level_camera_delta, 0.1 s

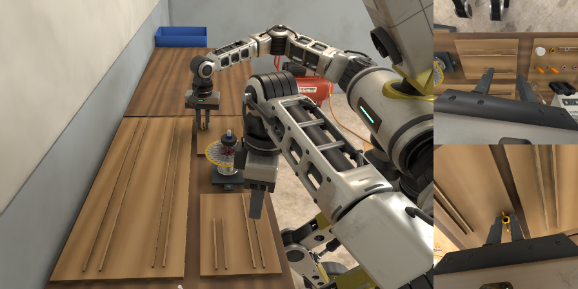R -40 522 881, 0 100 0, -100 0 10, 18. L 78 383 381, -1 100 0, -19 0 -98, 50. Base. Camera 554, 1 57 82, 100 -1 0

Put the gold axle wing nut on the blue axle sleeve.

R500483499500500500482 B500500500
